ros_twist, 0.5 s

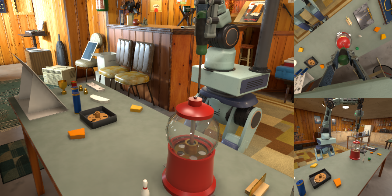R 448 280 455, 0 0 -100, 21 98 0, 30. Base. Camera 864 665 486, -51 -78 -36, -84 55 0

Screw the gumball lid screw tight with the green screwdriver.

twist: {linear: {x: 0.014, y: -0.004, z: -0.005}, angular: {x: 0.00, y: 0.00, z: 0.01}}
gripper: {position: 0.000}
cmd_vel: {linear: {x: 0.000, y: 0.000}, angular: {z: 0.000}}
